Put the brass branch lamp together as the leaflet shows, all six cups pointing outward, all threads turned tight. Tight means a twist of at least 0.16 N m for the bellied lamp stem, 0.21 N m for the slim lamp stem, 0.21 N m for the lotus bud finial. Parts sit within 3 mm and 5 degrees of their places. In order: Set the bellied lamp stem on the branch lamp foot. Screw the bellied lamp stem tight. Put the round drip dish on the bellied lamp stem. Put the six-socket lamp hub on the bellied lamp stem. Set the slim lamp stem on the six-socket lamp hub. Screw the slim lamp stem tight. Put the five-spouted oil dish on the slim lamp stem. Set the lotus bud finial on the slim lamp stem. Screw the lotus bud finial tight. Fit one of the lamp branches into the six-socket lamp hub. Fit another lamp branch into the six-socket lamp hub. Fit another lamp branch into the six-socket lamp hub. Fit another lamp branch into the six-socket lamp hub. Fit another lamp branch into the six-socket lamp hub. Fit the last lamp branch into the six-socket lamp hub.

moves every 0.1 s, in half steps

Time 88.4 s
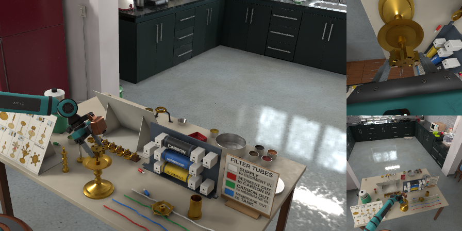C528 R425741612557580481532500595074

R498532501
R496540501
R497540499
R496534499
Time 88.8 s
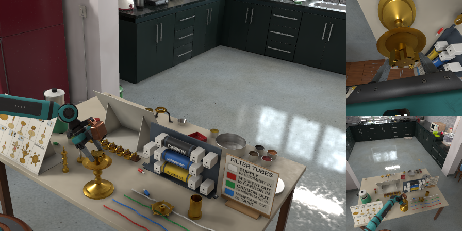C528 R425748612557580481532500595074

R497520499
hold
hold
hold
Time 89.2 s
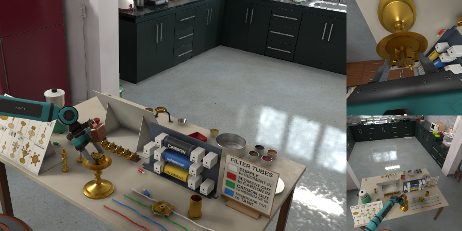C528 R425750612557580481532500595074

R497500499500500500520
hold
hold
hold
R498496501
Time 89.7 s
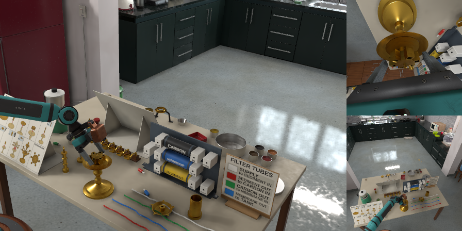C528 R425750612557580481532500595094

R491482503
R483468506501500502495
R470456512501494508500
R458454519501486515487
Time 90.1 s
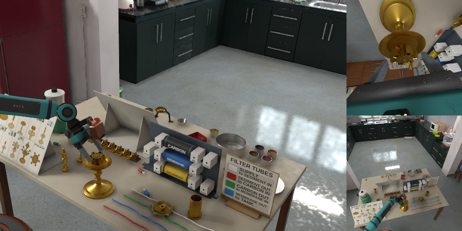C528 R422746613555581481531501595079

R440464535500478525500
R419480550501472531484
R400498567502468537500
R389512580501466539494
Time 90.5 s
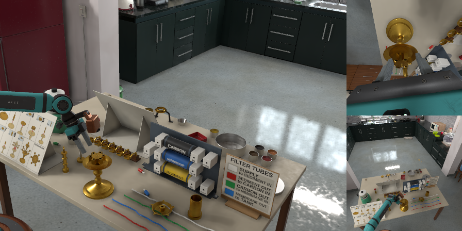C528 R410743621544589489516504599054

R380522588502466540500
R378530592502464542500
R380536591504464542500
R383540587504464542500
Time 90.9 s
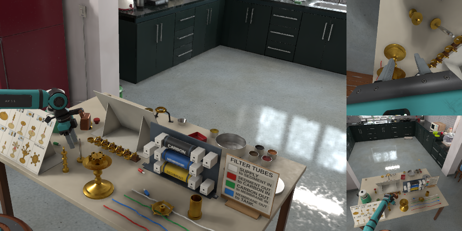C528 R391748635525597496496505600054

R397542577503466540500
R412544564503466540500
R437550543502472534500
R461558526502478527500
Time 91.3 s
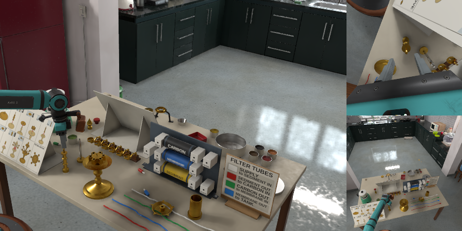C528 R378755645506600499478502598054

R479562512
R491558504502494509500
R496538501
hold
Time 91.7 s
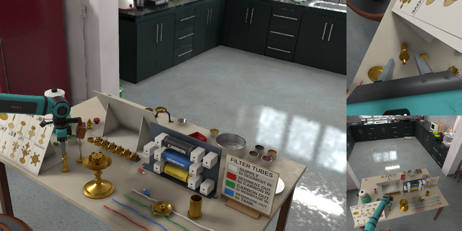C528 R377764646500600500474500597054

R498506499
hold
hold
hold
R500510500
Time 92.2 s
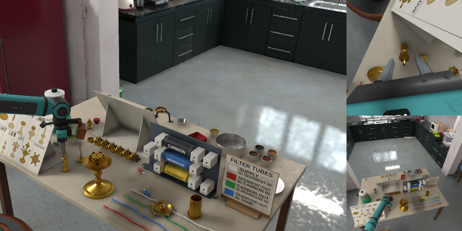C528 R377765646500600500474500597054

R500524500
R500538500
R499546498
R499548498
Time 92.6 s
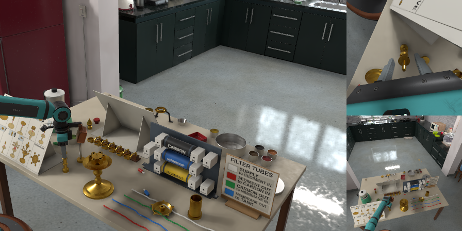C528 R377771646500600500474500597054

R499542498
R498528499
R498514499
hold
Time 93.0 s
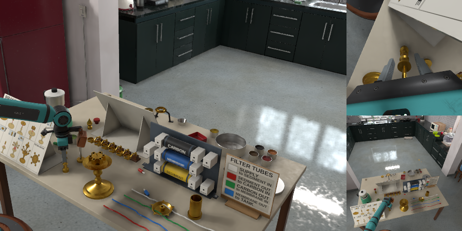C528 R377775646500600500474500597054

R498500499500500500460
R498498499500500500460
R498498499500500500460
R500498500500500500471
hold
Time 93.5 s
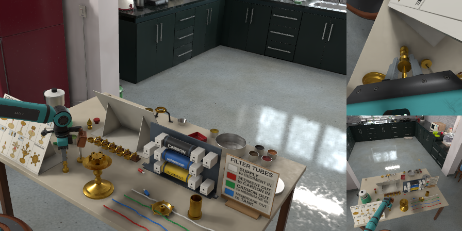C528 R377775646500600500474500597030

hold
hold
R499484498501498498500
R499472498501494498500
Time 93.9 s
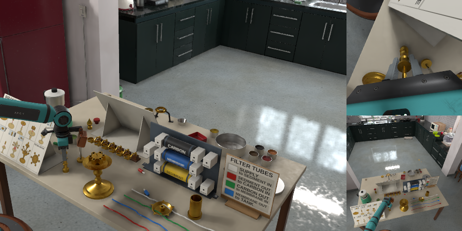C528 R377775646500600500473500596030

R501460496501484498500
R503456497502472501500
R509452492501462502500
R512448489501454503500
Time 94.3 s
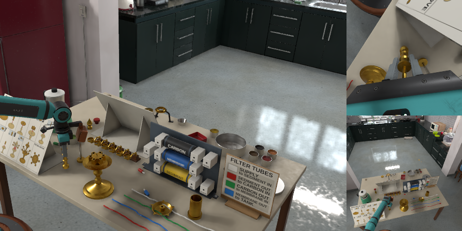C528 R378768646500600501459499591030

R519446486502450501500
R521446484502450501500
R524444482503450499500
R526444479502450501500
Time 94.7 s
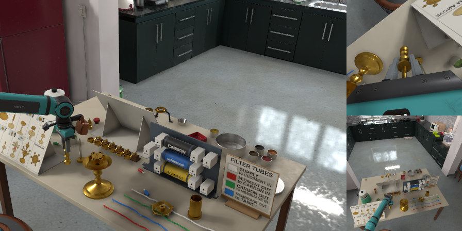C528 R382760643499600502436498577030

R527444478503448500500
R529446477500448500500
R530444477501448499500
R531444475502450499500
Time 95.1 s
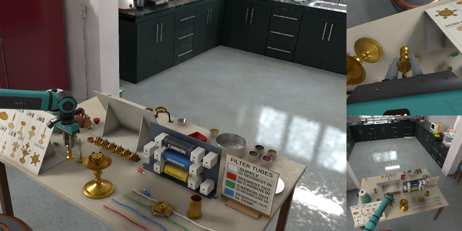C528 R386752640498600502416498555030

R533444474502450499500
R533444473500450500500
R534446474500450500500
R534444472500450500500
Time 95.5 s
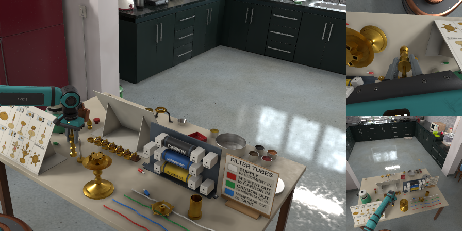C528 R392744636498600502405497530030

R535446473502450499500
R536446472502448499500
R537446472502448500500
R537448471500448500500
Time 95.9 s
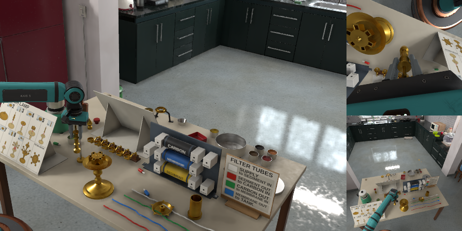C528 R398736631498600503400497502030

R537448472500450500500
R537450473500450498500
R537452471500450498500
R537454471500450498500
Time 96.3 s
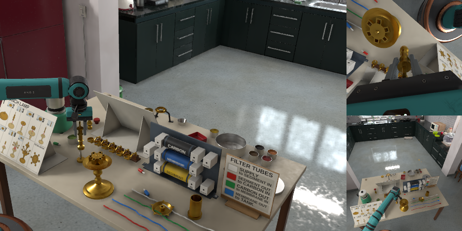C528 R404728627497600502404498474030

R537458472500450498500
R537460469500450500500
R538462469500448500500
R539466470501448498500
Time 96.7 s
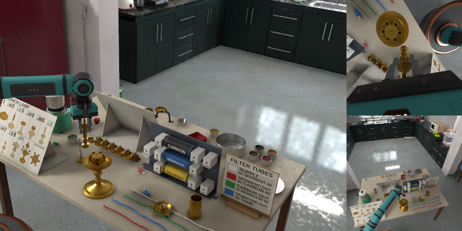C528 R410722622497600502415498448030

R537472470501448498500
R536476471499450497500
R536482473500450497500
R538486472500450497500
